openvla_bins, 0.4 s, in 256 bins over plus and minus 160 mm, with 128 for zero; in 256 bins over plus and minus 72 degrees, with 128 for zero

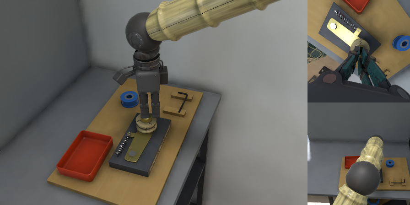R -9 20 836, 4 77 64, -4 -64 77, 8. Camera 660, -5 -77 -64

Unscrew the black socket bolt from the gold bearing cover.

123 124 134 125 62 73 0
